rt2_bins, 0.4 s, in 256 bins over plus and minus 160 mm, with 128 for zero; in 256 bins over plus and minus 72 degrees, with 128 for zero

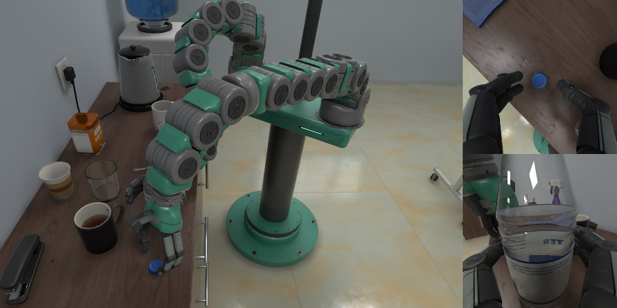R 836 -27 87, 99 12 0, 12 -99 0, 90, tips 0 -54 146, 12 53 147, -12 53 147. L 917 62 41, 32 -3 -95, -17 -98 -3, 54, tips 0 36 145, 12 -35 146, -12 -35 146. Camera 1179 397 635, -68 -40 -61, -53 85 4

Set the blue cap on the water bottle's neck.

0 134 129 128 128 128 128 73 128 128 128 128 128 128 128 128 128 128 127 126 128 128 128 145 128 128 128 128 128 128 128 128 128
